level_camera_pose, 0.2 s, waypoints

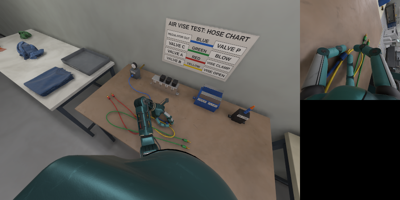R 128 653 306, 69 56 -46, -24 -42 -87, 23, tips 0 -20 152, 17 10 152, -17 10 152. Base. Camera 680, 0 80 60, 100 0 0
R532663327569556454476458413023t500500500i500500500m500500500 B500500500

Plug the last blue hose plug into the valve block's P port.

R534663329571556457479459411024i500500499
